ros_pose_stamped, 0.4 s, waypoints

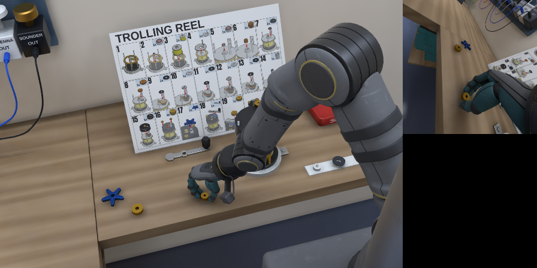R 404 241 834, 0 0 -100, 71 71 0, 19, tips 12 24 104, 20 54 105, 6 55 106. Base. Camera -220 350 1658, 70 -13 -70, -23 -97 -6
pose: {position: {x: 0.4035, y: 0.2414, z: 0.8343}, orientation: {x: -0.383, y: -0.924, z: 0.001, w: 0.001}}
gripper: {position: 0.0187}
thumb: {thumb_x: 0.0122, thumb_y: 0.0236, thumb_z: 0.1043}
index: {index_x: 0.0203, index_y: 0.0544, index_z: 0.1052}
middle: {middle_x: 0.0061, middle_y: 0.0553, middle_z: 0.1056}
base: {forward: 0.0000, left: 0.0000, turn_left: 0.000}

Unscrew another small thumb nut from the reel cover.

pose: {position: {x: 0.4029, y: 0.2412, z: 0.8398}, orientation: {x: -0.383, y: -0.924, z: 0.001, w: 0.001}}
gripper: {position: 0.0235}
thumb: {thumb_x: 0.0123, thumb_y: 0.0212, thumb_z: 0.1043}
index: {index_x: 0.0203, index_y: 0.0569, index_z: 0.1052}
middle: {middle_x: 0.0059, middle_y: 0.0574, middle_z: 0.1056}
base: {forward: 0.0000, left: -0.0001, turn_left: 0.000}
